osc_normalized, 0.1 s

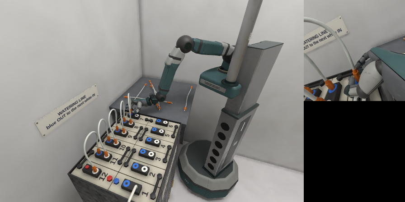R 290 649 904, -27 88 -40, 96 29 -1, 16, tips 17 25 106, 17 68 108, 6 43 73. Base. Camera -427 950 1479, 70 -47 -54, -56 -83 -1

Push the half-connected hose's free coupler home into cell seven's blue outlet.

[-0.001, -0.003, 0.013, -0.016, -0.006, 0.002, 0.68, 0.000, 0.000, 0.000, 0.000, 0.000, 0.000, 0.000, 0.000, 0.000, 0.000, 0.000, 0.000]
